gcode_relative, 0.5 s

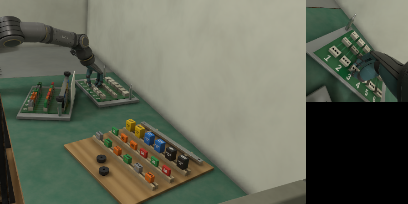R 646 78 34, -19 -1 -98, 98 6 -19, 11, tips 14 32 103, 20 56 106, 6 57 106. Base. Camera 202 -1286 590, 45 80 -39, 89 -45 11

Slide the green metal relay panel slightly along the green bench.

G91 G1 X3.5 Y0.8 Z0.6 A0.0 B0.0 C0.0 S0.0
M100 (thumb) 0.5 0.7 -1.3
M100 (index) 0.7 1.7 1.0
M100 (middle) -0.4 1.0 0.4
M100 (base) -0.3 -0.3 0.0
